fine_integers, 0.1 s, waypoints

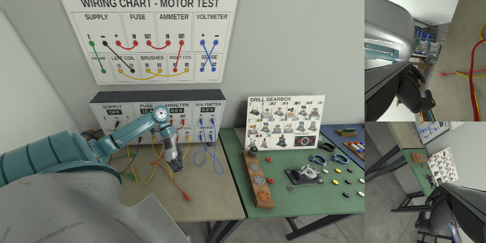R 376 -371 163, 30 -26 -92, 66 75 0, 11, tips 18 28 106, 17 66 108, 6 43 74. L 324 295 127, 36 -39 -85, 73 69 -1, 12, tips 18 -28 106, 17 -66 108, 7 -44 75. Base. Head 46 40. Camera 97 61 633, 53 55 -65, 72 -70 0
37556,-37077,16280,9656,25806,-1934,1115,1791,2820,10644,1738,6567,10777,635,4302,7363,32422,29496,12702,10303,24042,-3035,1218,1751,-2777,10614,1738,-6593,10759,662,-4395,7456,0,0,0,7979,7014

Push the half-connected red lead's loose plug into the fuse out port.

37568,-37113,16254,9462,25866,-1884,1055,1838,2832,10673,1738,6569,10714,634,4329,7348,30328,27349,11702,11684,23510,-3423,1199,1748,-2785,10612,1770,-6560,10729,660,-4402,7473,11,-5,-2,7880,7106
